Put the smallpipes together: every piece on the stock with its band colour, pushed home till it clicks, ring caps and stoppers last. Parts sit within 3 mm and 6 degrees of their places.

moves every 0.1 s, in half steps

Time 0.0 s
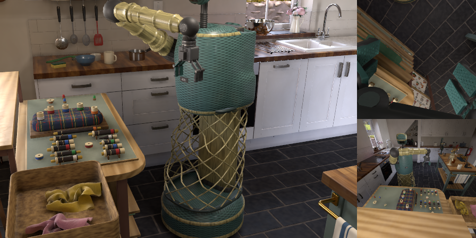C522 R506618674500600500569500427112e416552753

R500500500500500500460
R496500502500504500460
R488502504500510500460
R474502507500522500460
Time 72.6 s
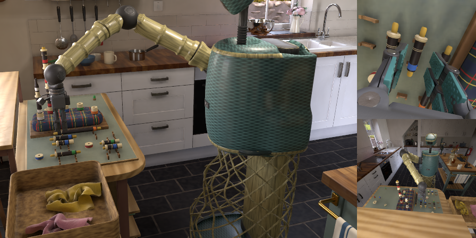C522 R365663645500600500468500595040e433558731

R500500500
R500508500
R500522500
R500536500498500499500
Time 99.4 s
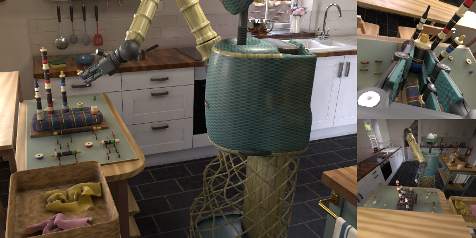C522 R391613672413549508504491600019e487505743

R443436587498514547500
R441438586497512548500
R433450580498512547500e477516521
R425466570499512542500e461524505
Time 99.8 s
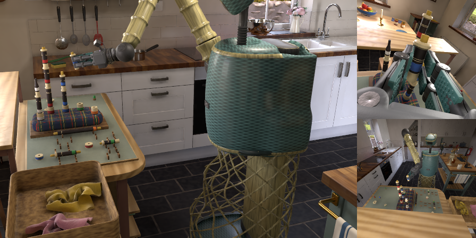C522 R377601691403517515515496599019e485507751

R428488548498508532500e448530495
R436504528499506523500e446532488
R451510516500504514500e454528486
R467512507501502510500
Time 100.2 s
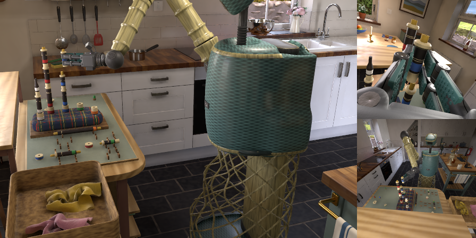C522 R364601697402502519519500598019e476513749

R481506504
R489504502501502503500
hold
hold
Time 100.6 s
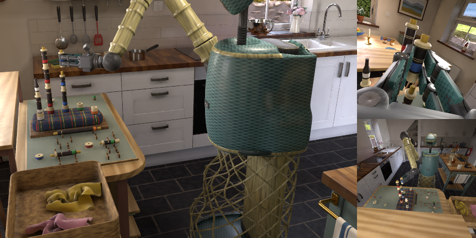C522 R362602697402500520520500598019e472515748

hold
R500500500
R499502502
R495508508
R490514515498500499500
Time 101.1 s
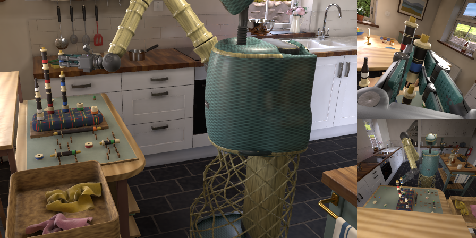C522 R361603699402500520520500598019e472515749

R488520514
R491524511
R497522505
R500518500
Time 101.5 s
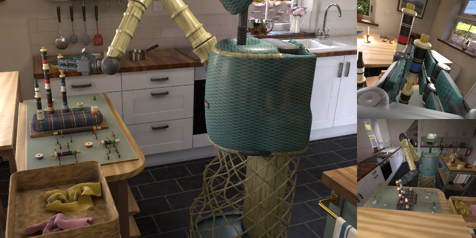C522 R359608701402501520520500598019e468518750

R501516498
R501516498e492506490
R501518498e492506490
R501520498e489508495
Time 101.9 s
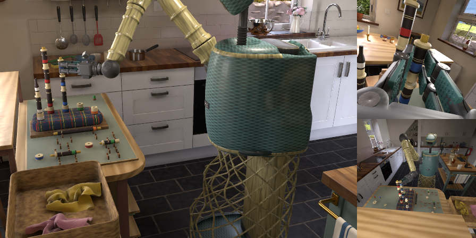C522 R360611700402500520520500598019e466520749

R500522500499500497500e488508500
R499526502499500494500e490508501
R500520500
hold
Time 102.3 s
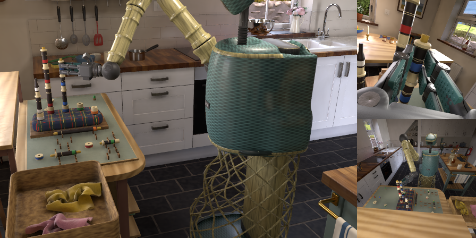C522 R360613701402499520520500598019e464521748

hold
R499520502
R499518502
R500510500499500494500
R498500499499500497500
R500498500
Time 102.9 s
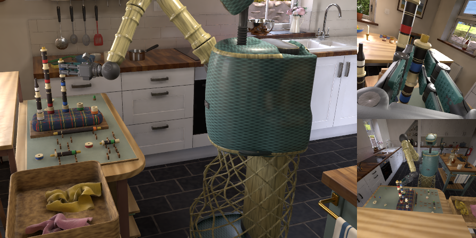C522 R360613701402500520520500598019e465520748

R500498500
hold
hold
R501498498500500500513
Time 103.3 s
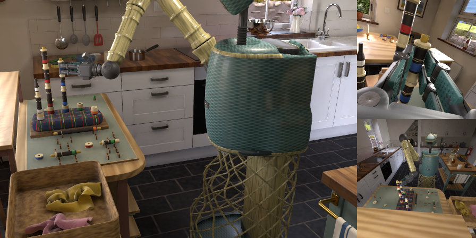C522 R359613701402501520520500598019e465520749

hold
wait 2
R500500500
hold
hold
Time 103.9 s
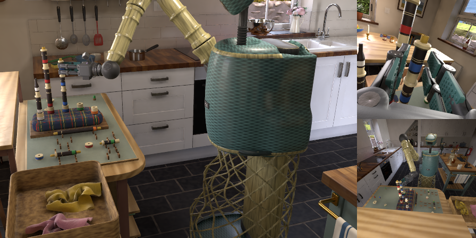C522 R359612701402501520520500598032e465520749

R517498497500500500506
R534496491501498496500
R555482481501496484500e550464511
R564470468503492471500e577446514
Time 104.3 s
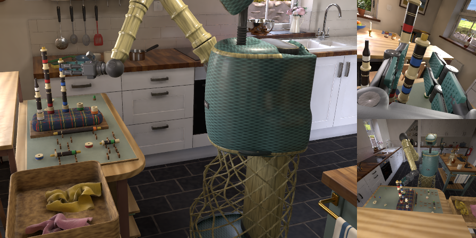C522 R366611699402506519519499598038e471516750

R548474438502490461500e570450498
R525490411504488454500e553462475
R507508395504488450500
R504516392504488450500
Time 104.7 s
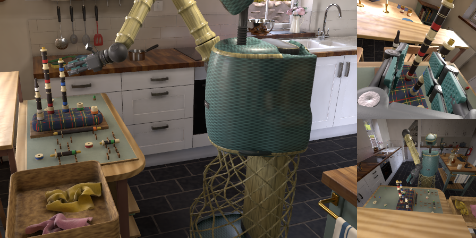C522 R373608681408537511509492599038e483508745

R505528393502486449500
R505542398501486451500
R502554403501488451500e444534473
R501562407503488452500e419554488
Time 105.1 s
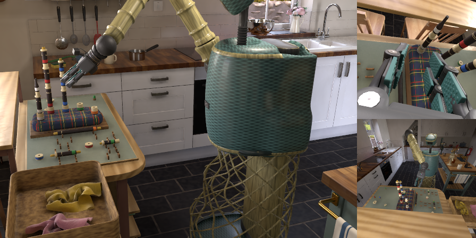C522 R374617658427569504496489599038e477510734

R503566408503486452500
R504568410501486451500
R504570410502488449500
R503570411504488450500
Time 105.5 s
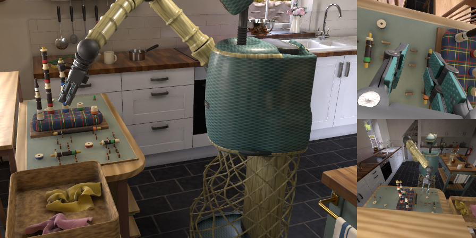C522 R375631637457590500482491598038e456527730

R504572410503486452500
R506574411502488453500
R506580415502490461500
R504586421501492469500
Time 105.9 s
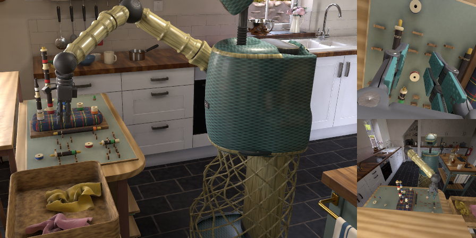C522 R376647617491600500471497596038e438551716

R503582437500496481500
R501570458500498493500
R501546477
R502524489
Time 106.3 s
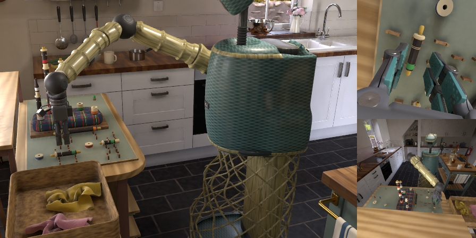C522 R377662606500600500468500595038e432565705

R502508497500500500500
R500502500
hold
hold
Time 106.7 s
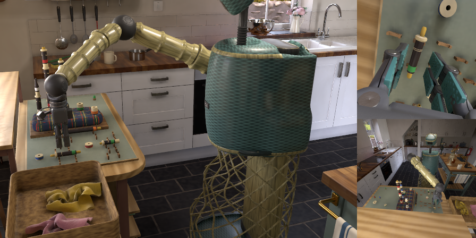C522 R377664606500600500468500595038e432566705

R500514500
R500532500
R500544500
R500544500
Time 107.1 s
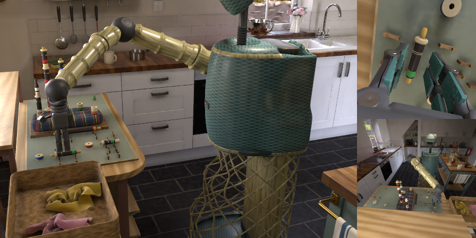C522 R377670606500600500468500595038e431569704

R503536499
R503524499
R500512500
hold
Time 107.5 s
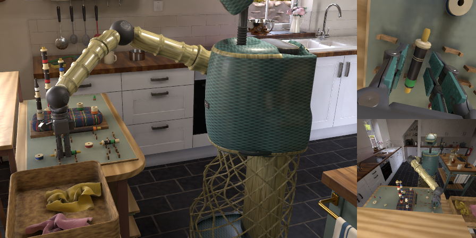C522 R377676606500600500468500595038e430572703

hold
hold
R500500500500500500461
hold
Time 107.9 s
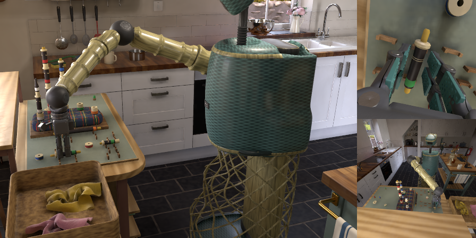C522 R377675606500600500468500595022e430572703

hold
R502500501
hold
hold
R500484500
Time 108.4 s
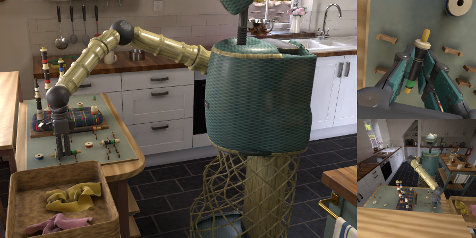C522 R377675606500600500468500595017e430572703

R501462503499500502500e510472507
R503434517495498511500
R507416536493498522500
R510422562490500534500
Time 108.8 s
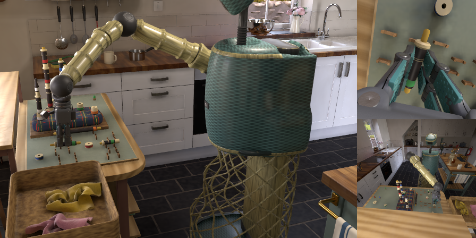C522 R377663610491600497468500595017e434560710

R512440580487502542500
R513454593486502543500
R513460600486502543500e588380555
R512466594486502539500e594392528
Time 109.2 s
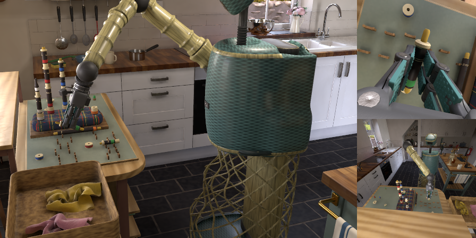C522 R380652630459590487469500595017e450534726

R510472583489502536500e588410505
R508480572492502531500e577430488
R506484564493502524500e545460515
R505484561493500524500e502500578
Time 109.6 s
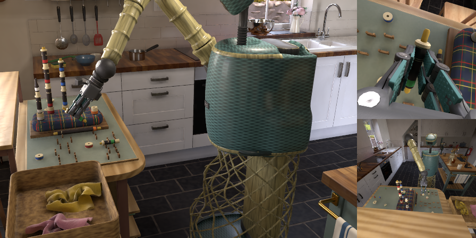C522 R382646646439577481470500595017e465519729

R501482568491498528500e479526623
R499482574487498530500e474542641
R500480577487498534500e483544635
R501478579487496537500e497534613
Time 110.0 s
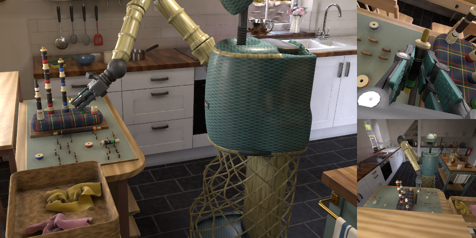C522 R382643663424559474468501595017e462526757

R502478585487496537500e502540614
R501478589486496536500e500562634
R499480593486496539500e501582644
R500482598485498541500e507596646
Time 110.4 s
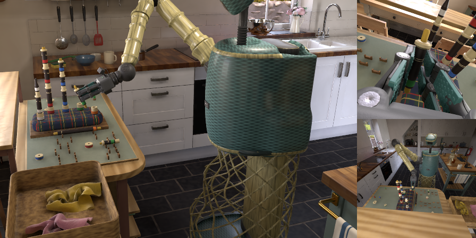C522 R383638683412533467465501594017e463538785

R502482595486500539500e515600634
R503486579489504536500e513584604
R503494562491506528500e508566568
R500498543494506520500e505546544
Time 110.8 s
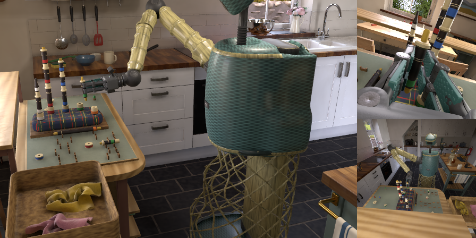C522 R384636700406507466466500594017e466555808

R499498531497504512500
R499498516497504508500
R500500507
R499500502
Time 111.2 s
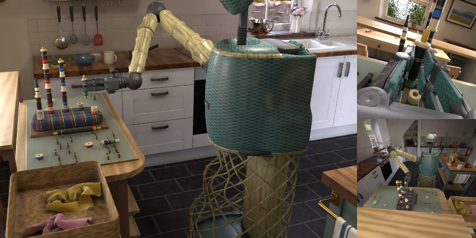C522 R384636705405501468468500595017e466560812

hold
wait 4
R501498498
hold
R499500497
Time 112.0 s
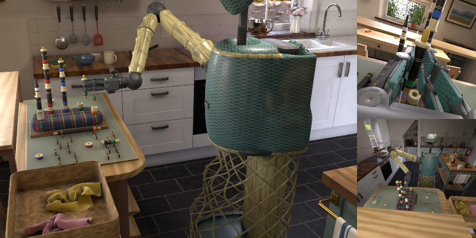C522 R384636705405501468468500595017e466560812

hold
hold
R488504504
R475510510
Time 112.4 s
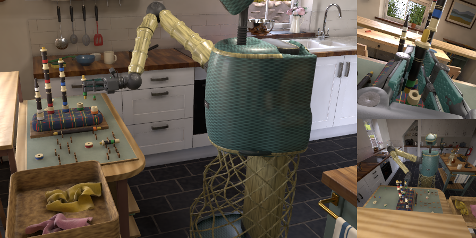C522 R383636705405501468468500595017e466560812

R467514514501500503500
R470518514
R477520509500500500500
R487522506
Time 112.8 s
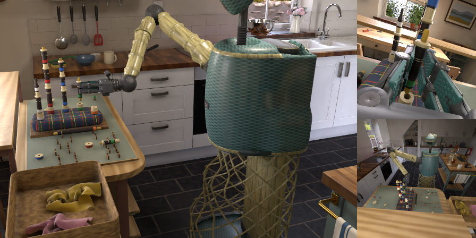C522 R377640708405500468468500595017e464564813

R493518503
R498516499e490504493
R501516498e490504493
R501516498e491508496
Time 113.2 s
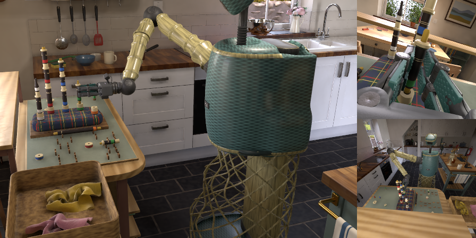C522 R376644708405500468468500595017e462566812

R501518498e491510496
R500524500e489510495
R498526499499500497500
R498524499502500494500
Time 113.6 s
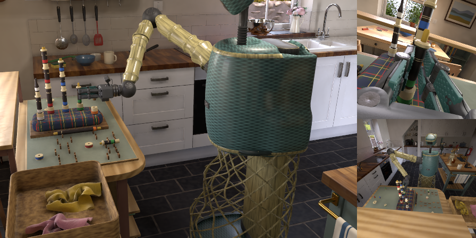C522 R376647709405499469469500595017e460568811

R498522499
R500518500
hold
hold
R500508500499500497500
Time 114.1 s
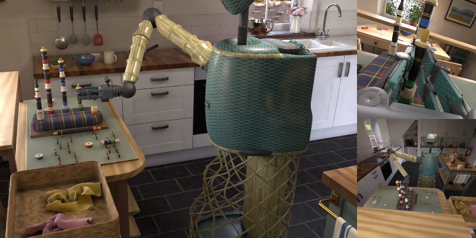C522 R376648709405500469469499595017e460568811

R500498500500500500500
hold
hold
R499496497
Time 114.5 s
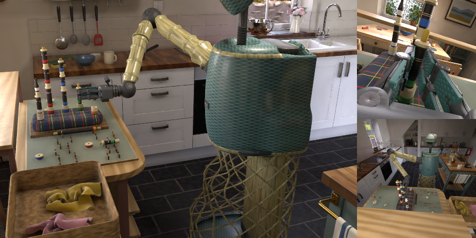C522 R376648709405500469469500595017e460568811

hold
R501496498500500500513
hold
hold
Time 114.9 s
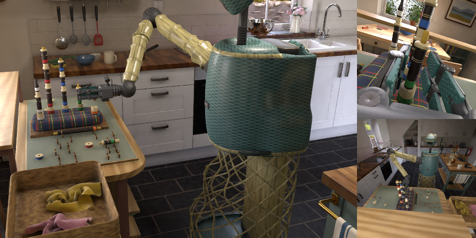C522 R376647708405500469469500595030e460567811

hold
hold
hold
R517498504500500500508
R533496505501500496500
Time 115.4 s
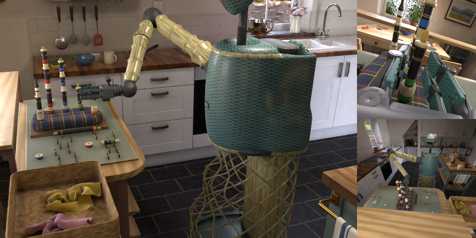C522 R378647709405501469469500595038e461567812

R540482498506502480500e535450501
R542470484513504466500e546402478
R542464461514504457500e546370441
R542466444515504452500
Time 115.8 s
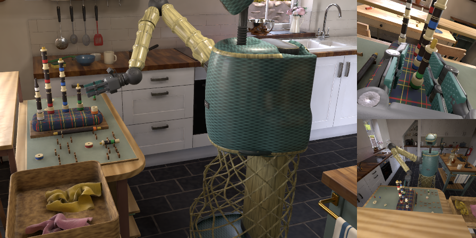C522 R387641704408527472470500596038e469550808

R541472434515506455500
R540476428512506460500e530390393
R539482423511504462500e517430416
R537492422511502462500e506450425
